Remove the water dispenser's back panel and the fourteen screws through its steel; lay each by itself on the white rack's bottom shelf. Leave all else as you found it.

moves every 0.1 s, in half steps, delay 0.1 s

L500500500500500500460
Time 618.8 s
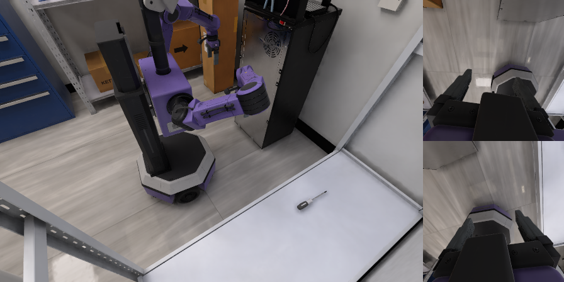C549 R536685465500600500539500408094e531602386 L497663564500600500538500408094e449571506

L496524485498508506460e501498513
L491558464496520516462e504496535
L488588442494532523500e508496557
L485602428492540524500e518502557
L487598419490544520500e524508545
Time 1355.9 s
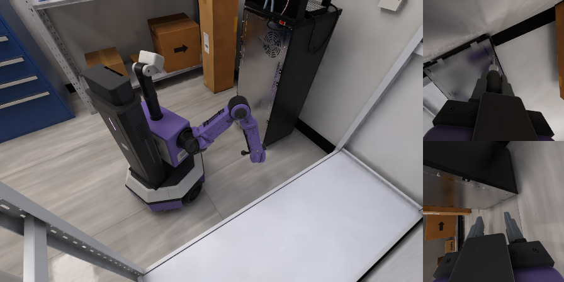C549 R570755465523550583539574445047e527649429 L505799561586504551457453577029e385755536

L506498505366492423500e505500496
L506498505366492423500e505502496
L505500504375492427500e504502498
L502500501415494451500
L498500499462498478500
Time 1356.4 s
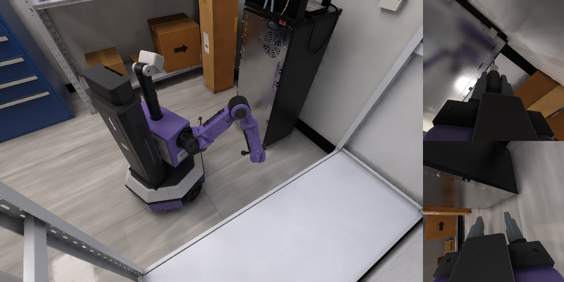C549 R570755465523550583539574445047e527649429 L505799561586504551454551572029e385756535

L498498499502500501500
L498500499528502515500
L498500499559504535500e498500499
L498500499587506550500
L500498500608506563500
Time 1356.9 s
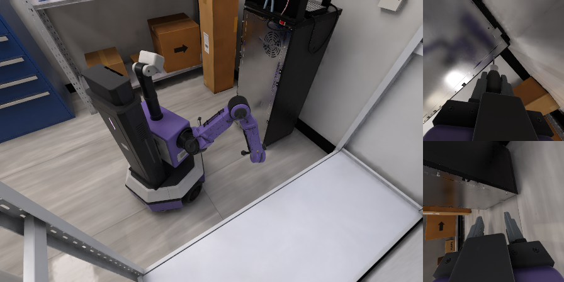C549 R570754465523550583539574445047e526649429 L505799561586504551455555571029e385756535

L500500500617508567500e499500502
L500500500620508569500
L502500501620508569500
L500498500620506569500e502498501
L500498500619506571500
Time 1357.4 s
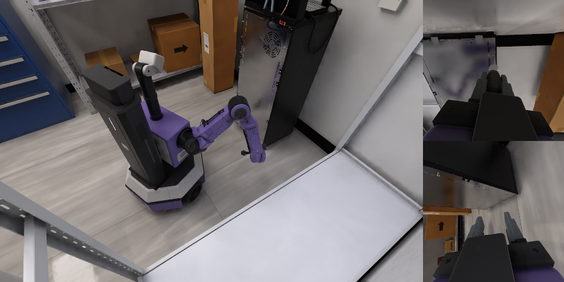C549 R570755465523550583539574445047e526649429 L505799561586504551453469583029e385756536

L500498500620506569500e500498500
L500500500620506569500
L500500500622508570500e502500501
L500498500622506570500
L500498500622506570500
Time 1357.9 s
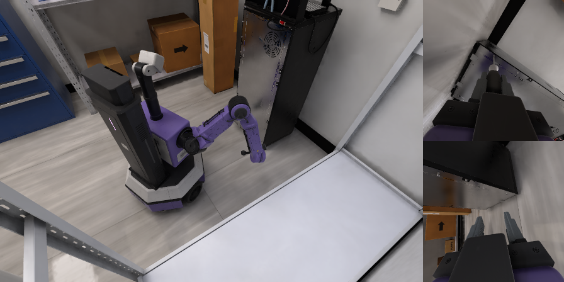C549 R570755465523550583539574445047e527649429 L505799561586505551489405528029e385755536

L500498500620506569500e500498503
L502498501620506569500
L500500500620506569500e500500500
L500500500620506569500
L500498500620506569500e502498501
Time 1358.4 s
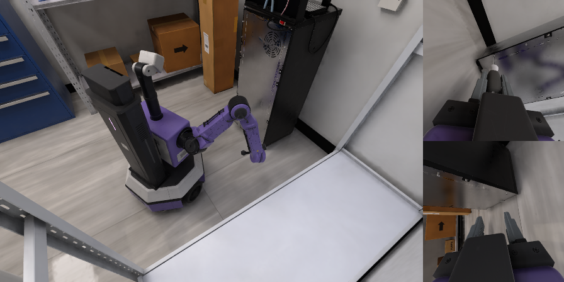C549 R570755465523550583539574445047e527649429 L505799561586505551535421449029e385754537

L500498500620506569500
L500498500621506572500e500498503
L500498500622506570500
L500498500622506570500e502498504
L500500500620508569500
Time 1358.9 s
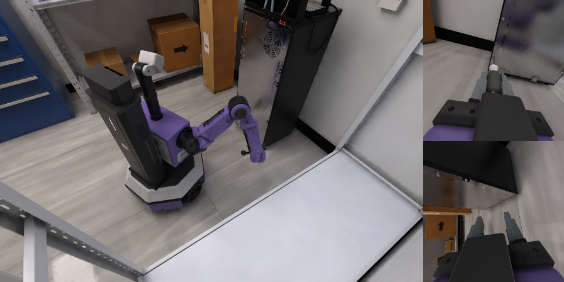C549 R570755465523550583539574445047e527649429 L505799561586505551551505414029e386754538

L502500501617506567500e503496502
L503500502596506555500
L506498505570504540500
L505498504540502524500
hold
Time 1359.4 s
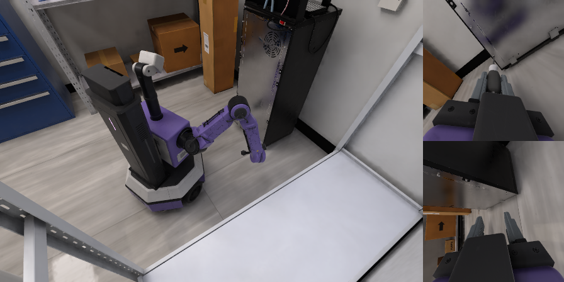C549 R570754465523550583539574445047e526649429 L505799561586505551529577444029e387753538

hold
hold
hold
hold
L505498504460498476500e502504494
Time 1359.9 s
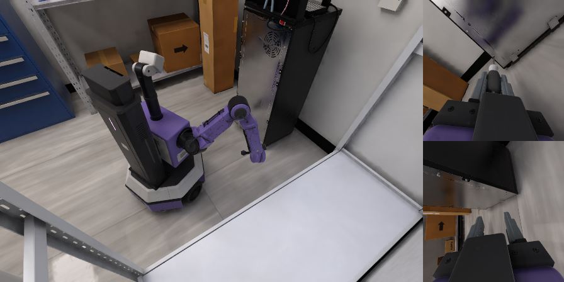C549 R570755465523550583539574445047e526649429 L505799561586505551525583450029e387753539

L506498505421496453500
L506498505387494434500
L508498503375494427500e502504494
L506498505370494424500e500506493
L506498505368492423500e500506493
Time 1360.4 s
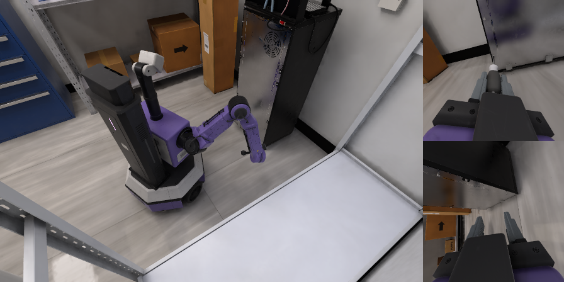C549 R570755465523550583539574445047e527649429 L505799561586505551545541421029e386753538

L506498505368492423500e502504494
L506498505367492421500e504504495
L506498505367492421500e502502497
L506498505367492421500e502502497
L506496505368492423500e502502497
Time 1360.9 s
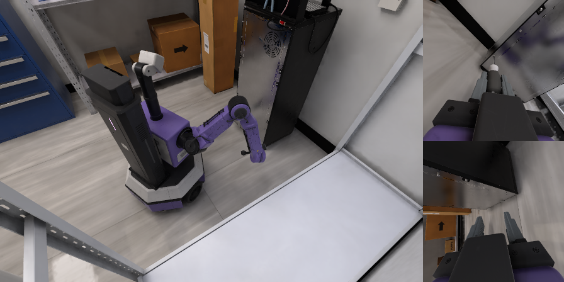C549 R570755465523550583539574445047e526649429 L505800561586505551542435436029e386754537

L506498505368492423500e502502494
L506498505367492421500e504502495
L506498505367492421500e504502495
L506498505367492421500e502502494
L506498505368494423500e502502497
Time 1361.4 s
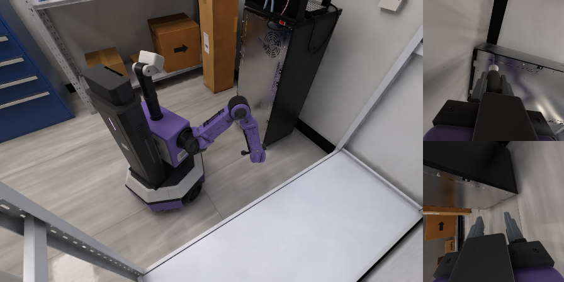C549 R570754465523550583539574445047e526649429 L505799561586505551496401516029e385755536

L506498505368492423500e504500498
L506498505367492424500e504500498
L506498505366492423500e504500498
L506498505366494423500e502500497
L506498505366494423500e502502497
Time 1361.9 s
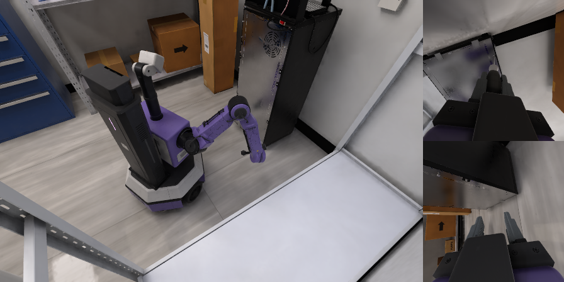C549 R570754465523550583539574445047e526649429 L505799561586504551454463581029e385756536

L506498505367492424500e505502496
L506498505367492424500e505502496
L505500504375492427500e504500498
L502500501413496450500
L498498499460498476500
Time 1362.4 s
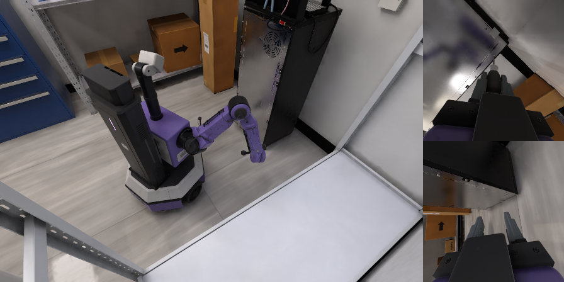C549 R570755465523550583539574445047e527649429 L505799561586504551456558569029e385756535

L498498499502500501500
L498498499530502517500
L498500499560504536500e498500499
L498500499587506550500
L500500500606506562500e498502499
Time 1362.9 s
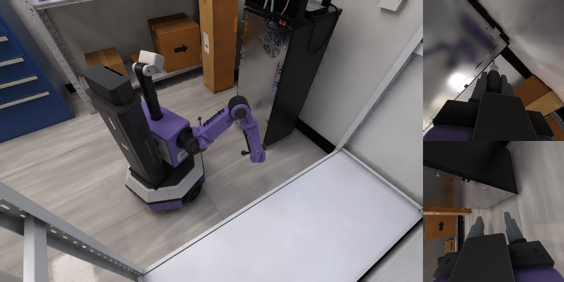C549 R570754465523550583539574445047e527649429 L505799561586505551453548574029e385756535

L501500498615506566500
L500498500620506569500
L502498501619508571500e500498503
L502498501619508571500
L500500500620508569500
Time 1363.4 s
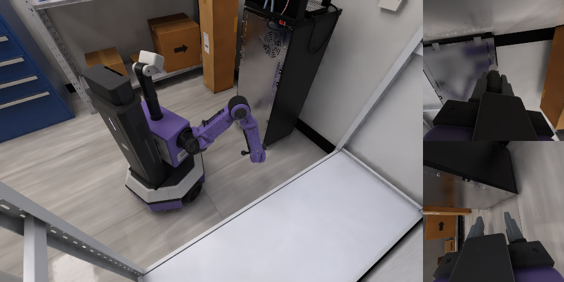C549 R570754465523550583539574445047e526649429 L505799561586505551455460580029e384756536

L500500500622506570500e502500501
L500500500622506570500
L500500500620506569500e500500500
L500500500620508569500
L500498500619506571500e499498502
